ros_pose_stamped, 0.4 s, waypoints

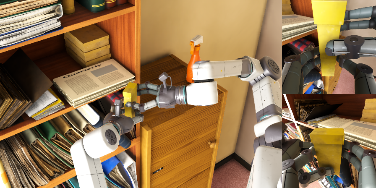R 480 -257 1511, 97 9 -23, 9 -100 0, 48, tips 0 -33 145, 12 32 147, -12 31 147. L 485 -253 1462, -5 -96 -26, -100 6 0, 21, tips 0 18 146, 12 -20 147, -12 -19 147. Camera 174 678 2281, 23 -76 -61, -96 -29 0
right_pose: {position: {x: 0.4796, y: -0.2566, z: 1.5105}, orientation: {x: -0.784, y: -0.033, z: -0.619, w: 0.028}}
right_gripper: {position: 0.0479}
right_thumb: {thumb_x: 0.0000, thumb_y: -0.0331, thumb_z: 0.1453}
right_index: {index_x: 0.0115, index_y: 0.0324, index_z: 0.1468}
right_middle: {middle_x: -0.0115, middle_y: 0.0315, middle_z: 0.1467}
left_pose: {position: {x: 0.4846, y: -0.2528, z: 1.4622}, orientation: {x: 0.545, y: -0.579, z: 0.418, w: 0.440}}
left_gripper: {position: 0.0211}
left_thumb: {thumb_x: 0.0000, thumb_y: 0.0184, thumb_z: 0.1455}
left_index: {index_x: 0.0115, index_y: -0.0201, index_z: 0.1467}
left_middle: {middle_x: -0.0115, middle_y: -0.0195, middle_z: 0.1467}

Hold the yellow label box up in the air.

right_pose: {position: {x: 0.4798, y: -0.2568, z: 1.5106}, orientation: {x: -0.784, y: -0.033, z: -0.619, w: 0.028}}
right_gripper: {position: 0.0330}
right_thumb: {thumb_x: 0.0000, thumb_y: -0.0177, thumb_z: 0.1418}
right_index: {index_x: 0.0115, index_y: 0.0201, index_z: 0.1444}
right_middle: {middle_x: -0.0115, middle_y: 0.0184, middle_z: 0.1437}
left_pose: {position: {x: 0.4852, y: -0.2500, z: 1.4626}, orientation: {x: 0.545, y: -0.579, z: 0.417, w: 0.440}}
left_gripper: {position: 0.0040}
left_thumb: {thumb_x: 0.0000, thumb_y: 0.0014, thumb_z: 0.1385}
left_index: {index_x: 0.0115, index_y: -0.0055, index_z: 0.1416}
left_middle: {middle_x: -0.0115, middle_y: -0.0055, middle_z: 0.1417}
